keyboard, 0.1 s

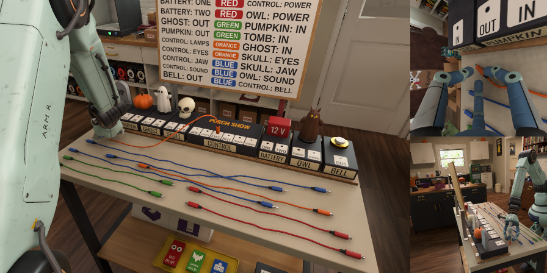R -355 459 712, -39 67 63, 33 74 -58, 22, tips 0 -19 147, 17 9 147, -16 9 146. Base. Camera 491, 0 56 83, 100 0 0

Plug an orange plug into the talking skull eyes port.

> a1 f1 w2
